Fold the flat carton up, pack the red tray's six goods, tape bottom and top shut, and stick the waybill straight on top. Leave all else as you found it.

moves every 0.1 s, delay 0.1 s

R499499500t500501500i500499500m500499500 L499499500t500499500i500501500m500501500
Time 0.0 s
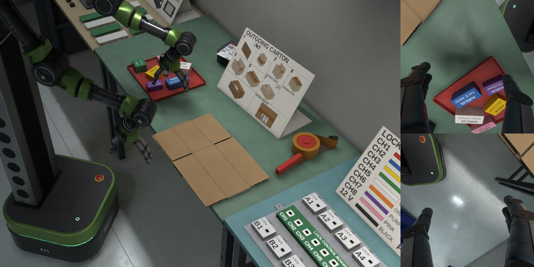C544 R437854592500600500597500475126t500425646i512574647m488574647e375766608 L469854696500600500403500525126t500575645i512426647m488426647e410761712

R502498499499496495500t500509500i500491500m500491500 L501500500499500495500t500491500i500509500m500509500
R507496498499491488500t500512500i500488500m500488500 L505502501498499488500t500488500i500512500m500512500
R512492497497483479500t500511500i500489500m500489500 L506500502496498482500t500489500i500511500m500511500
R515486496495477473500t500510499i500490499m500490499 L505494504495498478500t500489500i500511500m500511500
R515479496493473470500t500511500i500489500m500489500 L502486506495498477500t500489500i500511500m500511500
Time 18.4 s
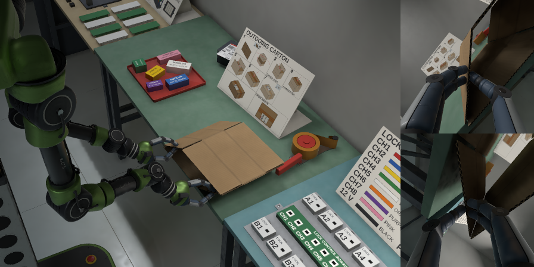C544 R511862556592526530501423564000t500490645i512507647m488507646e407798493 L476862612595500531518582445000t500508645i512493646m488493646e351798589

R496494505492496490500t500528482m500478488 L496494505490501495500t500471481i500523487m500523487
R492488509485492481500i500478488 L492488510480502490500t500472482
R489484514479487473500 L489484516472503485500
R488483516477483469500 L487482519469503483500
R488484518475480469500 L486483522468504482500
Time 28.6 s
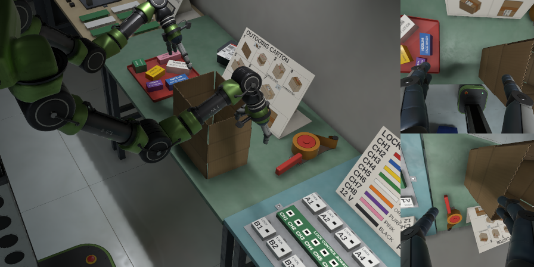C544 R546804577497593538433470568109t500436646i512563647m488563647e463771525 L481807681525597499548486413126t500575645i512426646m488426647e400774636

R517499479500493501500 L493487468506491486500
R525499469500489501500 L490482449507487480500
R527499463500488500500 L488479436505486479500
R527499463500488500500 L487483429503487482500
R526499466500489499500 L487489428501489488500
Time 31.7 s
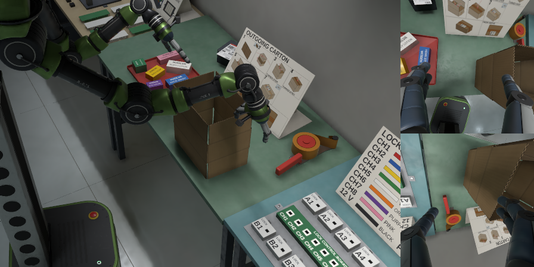C544 R545803579496593537433470568109t500436646i512563647m488563647e450764559 L480802682548587504545479413126t500575645i512426646m488426647e373795667

hold
hold
hold
hold
hold
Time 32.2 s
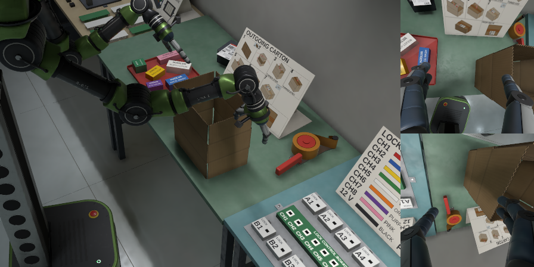C544 R545804577496593538433470568109t500436646i512563647m488563647e450764559 L480802681548587504544480413126t500575645i512426646m488426647e373795666

hold
hold
hold
hold
Lt500505498i500496498m500495498
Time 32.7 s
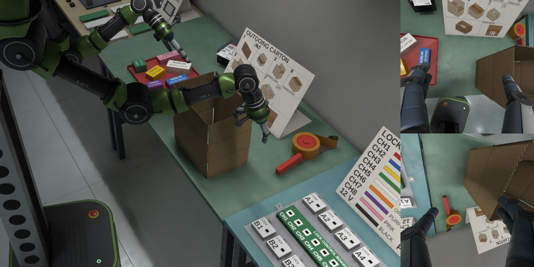C544 R545804578496593537433470568109t500436646i512563647m488563647e450764560 L480802681548587504544480413126t500575645i512426646m488426647e373795667

Lt500514492i500486492m500486492
Lt500523486i500477486m500477486
Lt500523484i500476484m500477484
Lt500516488m500484488
hold
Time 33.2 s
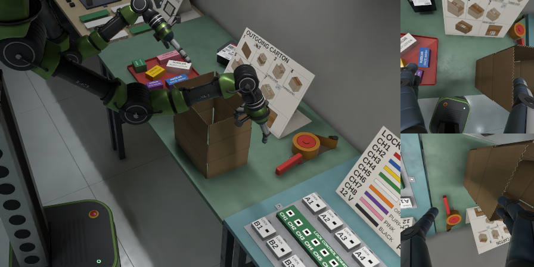C544 R545804578496593537433470568109t500436646i512563647m488563647e450764560 L480802681548587504544480413126t500598631i512403633m488403633e373795667

hold
hold
R496509501500501500500 L503514498498501507500
R494520501 L508529495497502514500
R492529501500502500500 L511540493495503520500
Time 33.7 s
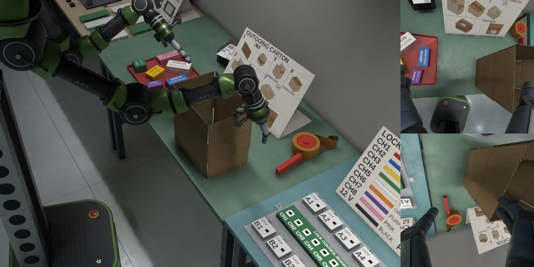C544 R544806578496593538433470568109t500436646i512563647m488563647e449765560 L481806681543590502545481413126t500603627i512398629m488399630e375795667

R492530502500502499500 L512542493495503520500
R491523504 L510532492497502515500
R491514508 L508520490
R488507515 L508509483499500503500
R485504522 L511505478
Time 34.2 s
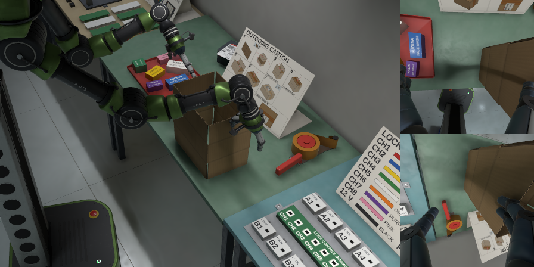C544 R541815581498593537434470569109t500436646i512563647m488562647e445769560 L485818677525597498546486412126t500603627i512398629m488399630e384792669

R482507527 L513506474
R482511528m500502499 L515510473
R483516527m500505499 L514515474t500500499
R485519524 L514519477
R487522521m500506499 L511522480
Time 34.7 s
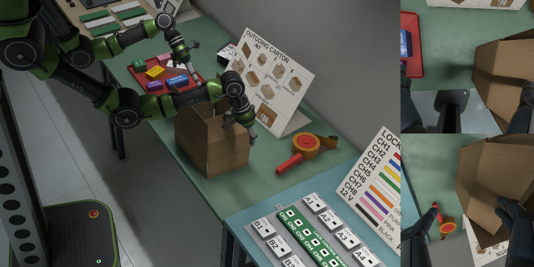C544 R535820592498593538435470569108t500436646i512562647m488562647e440773565 L491823665525597496546485412126t500602627i512398629m488399630e386791666

R488524518m500505499 L509525483
R490527514i500502499m500502499 L507528486
R492528511i500503499m500499500 L505530490t500502498
R495529507 L502531494
R497525504i500503500 L500526498
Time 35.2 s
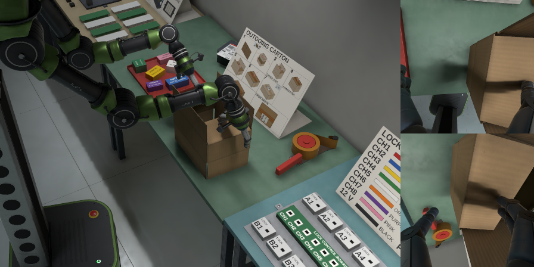C544 R532829597497592538434470569110t500436646i512563646m488564646e438775567 L494833661526597496546484413126t500602627i512398629m488399630e387791665

R501501497 L496502504t500502498
R504473492m500499500 L494472509
R506449487i500498501 L491449513t500502498
R506440485i500496501 L492440511502500501500
R504441482503501498500i500496501 L503448497503500501500t500503497
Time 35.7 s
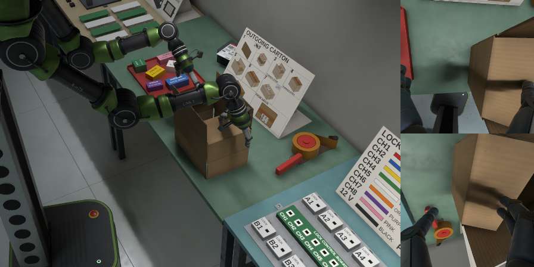C544 R534820594498593538434470569111t500436646i512565646m488563646e439774566 L492824664525597497546485412126t500602627i512398629m488399630e387791665

R501446480506501496500 L516460481504499502500t500502499
R499451477509501494500i500499500 L526472467504499503500t500501499
R493456479510501493500 L530477461504499503500
R467468492513502492500 L530484461504499502500
R437482508516502490500 L528491463504499501500
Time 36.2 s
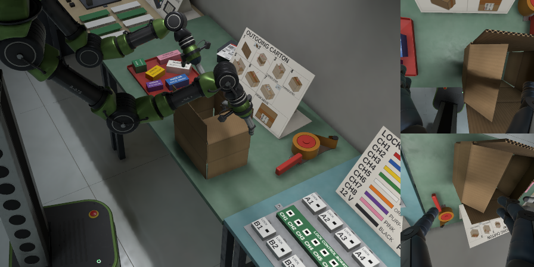C544 R532800586506587548433468567110t500436646i512563647m488563646e436777560 L502811652522598503547492412126t500603627i512398629m488399630e399786662

R411493520518502488500 L526496464503499501500
R399496527519502487500 L525498464503499501500
R401496531520502486500 L526499464503500501500
R408496534521502487500 L527500464503500501500
R415497536521502487500 L527501464503500502500
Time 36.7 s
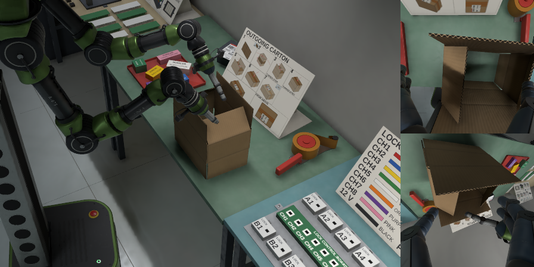C544 R496798597524570568429465561110t500436646i512563647m488563646e397796555 L513811638519598508548497412126t500602627i512398629m488399630e410779655

R420497536520502487500 L527501465503499501500
R441497527515501491500 L519500474502499501500
R465497516
R486498506505500498500 L502499495
hold
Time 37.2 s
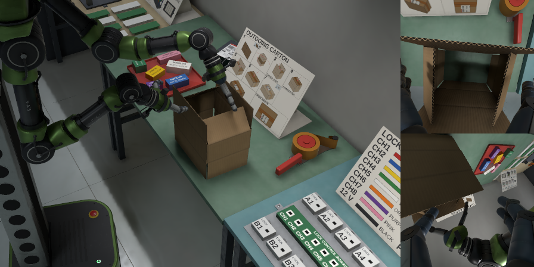C544 R475796607533553578426463556110t500436646i512563647m488563646e370797549 L520811628517598511549501413126t500602627i512398629m488399630e417772650

hold
hold
R498499501
hold
L498499501
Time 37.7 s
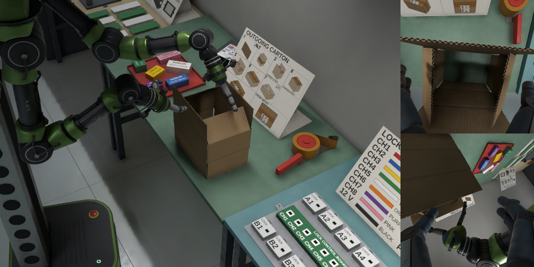C544 R475796608533552579426462556110t500436646i512563647m488563646e369797548 L520811628518598510549500413126t500602627i512398629m488399630e417772650

hold
hold
hold
hold
R500502501 L498513500
R502504501 L498528500
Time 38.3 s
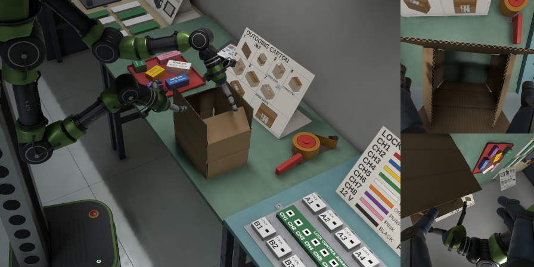C544 R475796608533552579426462555110t500436646i512563647m488563646e369797548 L520812628518598510549500413126t500602627i512398629m488399630e417772650

R503506502 L499540501
R504507502 L499543501
R503507502 L499542501
R503507502500499500500 L499540501500499499500
R503507502 L498535501m500499499
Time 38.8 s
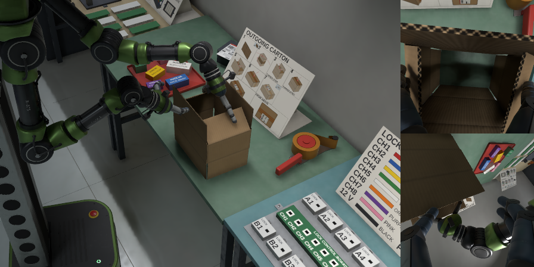C544 R477799608533552579426462555110t500436646i512563647m488563646e370797549 L520828628518598510549500413126t500602627i512398629m488398629e416773650

R503507502 L498529500m500499499
R504507503 L497522500
R505507503 L497516501t500501499
R507505505
R510503507
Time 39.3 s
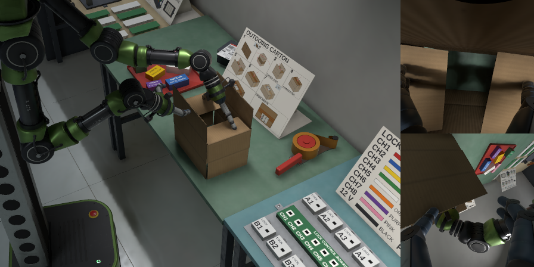C544 R479802609532552579425462555110t500436646i512563647m488563646e371797549 L520834628518598511550500413126t500602627i512398629m488398629e416773650

R517501511
R524502514 Lt500502499
R527506517
R528511517t500499499 Lt500501499
R526516517
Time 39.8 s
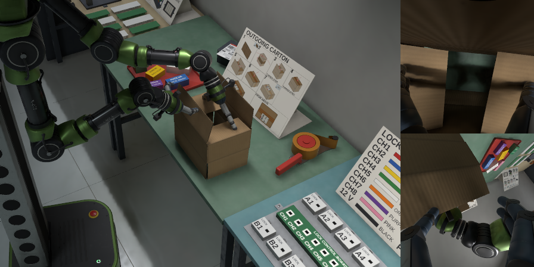C544 R488804614532552579426462555108t500438646i512563647m488563646e380798552 L521834628518598511550501413126t500605626i512398629m488398629e417772650

R523521515 Lt500499500
R519525513t500497499 Lm500499499
R516528511 Lt500499501
R511531508t500496500
R508532506 L496504501
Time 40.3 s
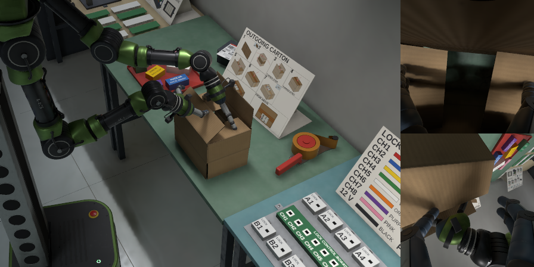C544 R496813619533552579425463555109t500437645i512563647m488563646e386797555 L521834628518598511550500413126t500604626i512398629m488397628e416773650

R504532503500500501500t500496500 L497491502t500499501
R501530501 L499476502t500498501
R499522500t500496499 L500462503500500500500
R496511498 L502453503
R486495493 L508446506501500498500t500502498m500499499
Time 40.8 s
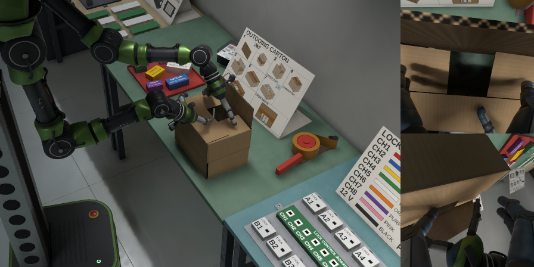C544 R498821620533551579424464555109t500437646i512563647m488563646e386797554 L521824629518598511550500413126t500600629i512398629m488398629e416773650

R476481488t500495499 L516444510502500497500
R467478483 L525449515503501497500
R460485480 L531459518502502497500
R452504479 L537473521502504498500
R450517481 L539486522501505499500
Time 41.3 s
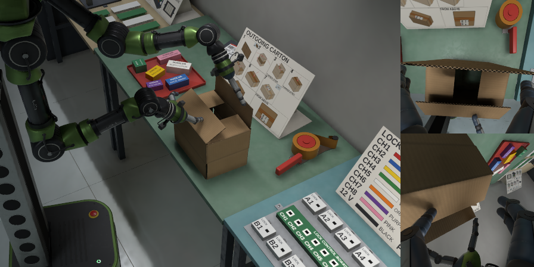C544 R483817613533552579425463555113t500433645i512563647m488563646e374798550 L533805635522597513547501412126t500600629i512398629m488398629e425764651

R462518487t500501500 L529494517
R478511493t500503500
hold
hold
hold
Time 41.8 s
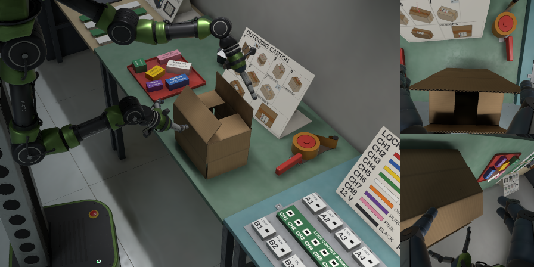C544 R476821611532552579425463555110t500436645i512563647m488563646e364796546 L539805639522597513545501411126t500600629i512398629m488398629e432755653

hold
hold
hold
R499500501
L499499501
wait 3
R503505503 L497508500
R508511505 L496516499
R510514506 L494521498
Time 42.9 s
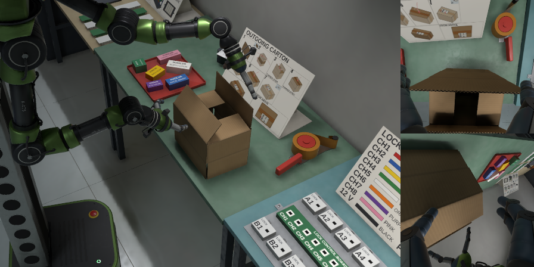C544 R477822611532552579425462555110t500436645i512563647m488563646e365797546 L539807639523597513545501411126t500600629i512398629m488398629e432755653

R508513505 L493518496
R504508503 L490512495
L487506493
L481501490
L475500486
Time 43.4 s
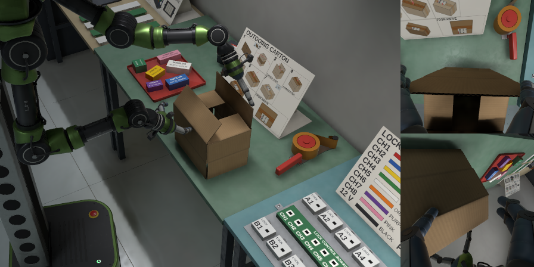C544 R479826613532552579425462555110t500436645i512563647m488563646e367797547 L535812636523597513545501411126t500600629i512398629m488398629e428760652

L471503484500499500500t500503498
L469508483t500504497
Rt500500501 L471515483500498501500
L473520484t500502498
L476524485500497500500t500502498
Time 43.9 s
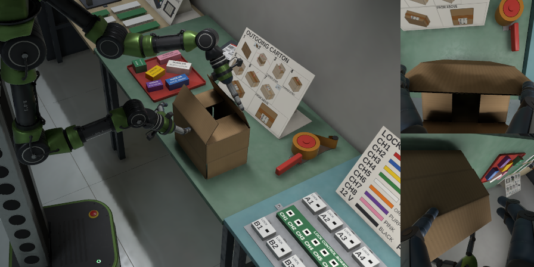C544 R479826612533552579426463556110t500436645i512563647m488563646e367797547 L525814631522597513545502411126t500603627i512398629m488397628e418771650

L479527487500497500500
R498497500 L483530489500496500500t500501499
R495495499 L487532492499496500500
R490490496 L492534495
R486488493 L495534498499497499500m500501501
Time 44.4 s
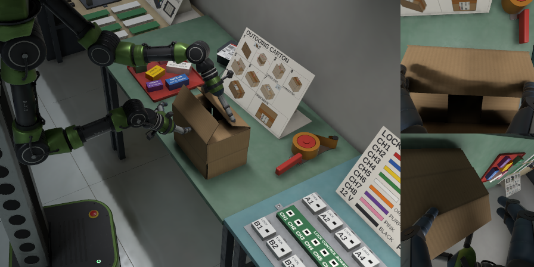C544 R478825612532552579426463555110t500436646i512563647m488563646e366797547 L518826627521597514549502413126t500604626i512398629m488397628e412776649

R483485491t500500499 L497525500
R484484489 L499511501t500499500
R495477481 L505482504500500500500m500502502
R506470471 L509458507500502500500m500503503
R516464464 L509438511500503500500
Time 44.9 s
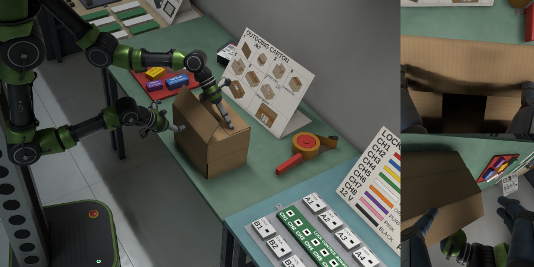C544 R474817605532552579425462555110t500436645i512563647m488563646e361796546 L519826627522597514549501413126t500600629i512398629m488396628e413776649

R519462461 L503432513500503500500t500504497m500503502
R520462461 L493431515t500504497
R518463462 L486435516m500500499
R512473473 L486454512m500498499
R506485485 L491475507501500501500m500498499
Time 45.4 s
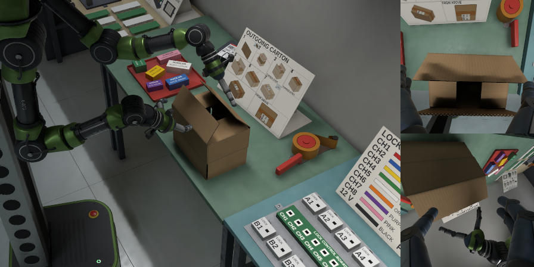C544 R481803591532552579425462555110t500436645i512563647m488563646e369797551 L518802632523596513547501412126t500603627i512398629m488400630e415774651

hold
L498497501
hold
hold
R497503493506506505500t500509500i500492500m500491500 L500496502504509495500t500491507i500510506m500510506
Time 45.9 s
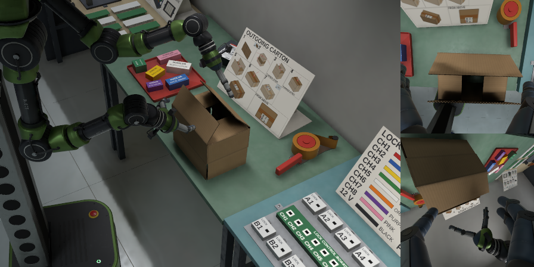C544 R483801588532552579425462555110t500436645i512563647m488563646e371797551 L517798633522597514547502412126t500603627i512398629m488397629e415774651

R496506484512513511500t500513500i500488500m500488500 L501492504510519490500t500487509i500513508m500514508
R496510474518520517500t500513500i500488500m500488500 L503488505516530484500t500488509i500513509
R496512469522524520500t500513500i500488500m500488500 L504484505519536481500t500490507i500512508m500510507
R496513466524527521500t500513500i500488500m500488500 L505482504522539479500t500488508i500513509m500512509
R496513465525528522500t500513500i500488500m500488500 L505481503523539478500t500486509i500514508m500512508
